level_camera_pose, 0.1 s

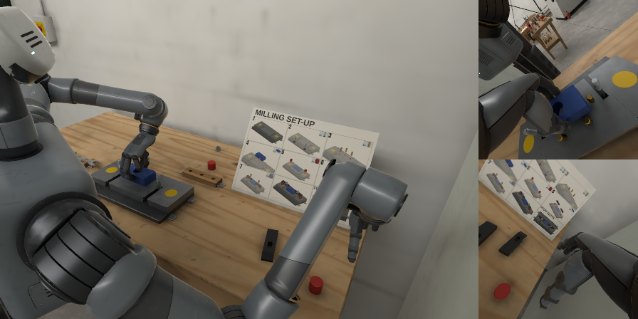R 277 496 529, 1 100 0, 44 0 90, 96, tips 17 -13 122, 29 106 123, 6 107 125, -18 107 121. L -334 555 897, 1 100 0, 50 0 87, 50, tips 16 -12 124, 26 -79 125, 6 -79 125, -14 -43 56. Base. Camera 637, 1 49 87, 100 -2 0
R569624382501600500544500590096t500500500i500500500m500500500r500500500 L417639474501600500550500587050t500500500i500500500m500500500r500500500 B500500500

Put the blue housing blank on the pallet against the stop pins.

L416642474501600500550500587035t503466492i499517497m500518495
